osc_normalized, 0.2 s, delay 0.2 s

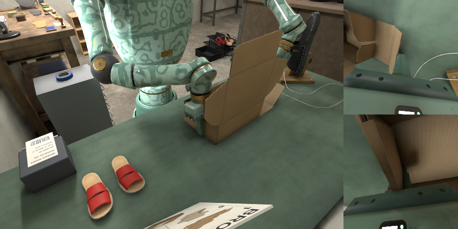R 501 -86 21, 13 -1 -99, -5 100 -1, 9. L 450 307 74, 2 -45 -90, -6 89 -45, 0. Base. Camera 872 -437 502, -66 41 -63, 55 83 -5

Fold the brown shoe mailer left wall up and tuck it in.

[0.000, 0.000, 0.000, 0.000, 0.000, 0.000, 0.87, 0.020, -0.085, -0.072, -0.006, 0.013, -0.002, 1.00, 0.000, 0.000, 0.000]
